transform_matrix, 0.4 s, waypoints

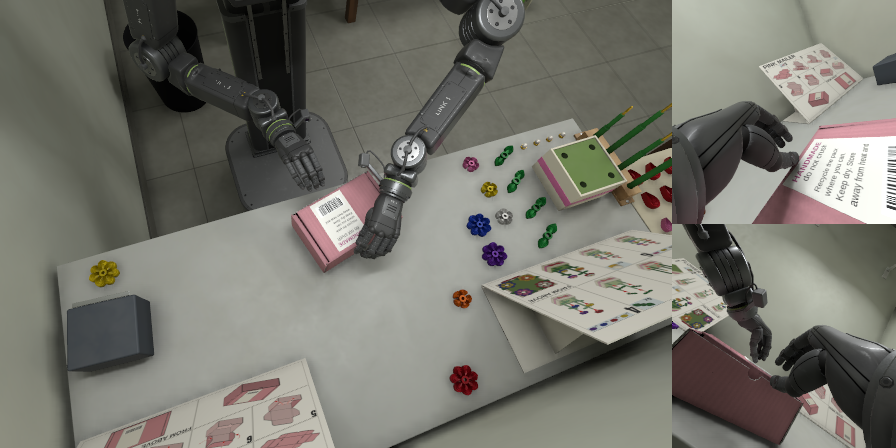R 443 -37 877, 81 20 -56, 55 8 83, 15, tips 12 26 104, 18 53 106, 4 54 105, -11 54 102, -23 55 92. L 602 1 868, 27 -51 -81, -78 38 -50, 15, tips 13 -25 105, 18 -53 106, 3 -53 105, -11 -53 102, -23 -54 92. Base. Camera 794 -175 1584, -32 19 -93, 34 94 7
right matrix: -0.204 0.553 0.808 0.443 0.978 0.075 0.195 -0.037 0.047 0.830 -0.556 0.877; gripper: 0.015; thumb: 0.012 0.026 0.104; index: 0.018 0.053 0.106; middle: 0.004 0.054 0.105; ring: -0.011 0.054 0.102; little: -0.023 0.055 0.092
left matrix: -0.564 -0.779 0.272 0.602 -0.771 0.379 -0.512 0.001 0.296 -0.499 -0.815 0.868; gripper: 0.015; thumb: 0.013 -0.025 0.105; index: 0.018 -0.053 0.106; middle: 0.003 -0.053 0.105; ring: -0.011 -0.053 0.102; little: -0.023 -0.054 0.092
base: 0.000 0.000 0.000

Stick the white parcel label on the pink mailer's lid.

right matrix: -0.204 0.554 0.807 0.444 0.978 0.076 0.195 -0.036 0.047 0.829 -0.557 0.876; thumb: 0.012 0.025 0.105; middle: 0.004 0.053 0.105
left matrix: -0.564 -0.780 0.273 0.603 -0.772 0.380 -0.510 0.002 0.293 -0.498 -0.816 0.862; gripper: 0.029; thumb: 0.002 -0.011 0.105; little: -0.023 -0.055 0.092
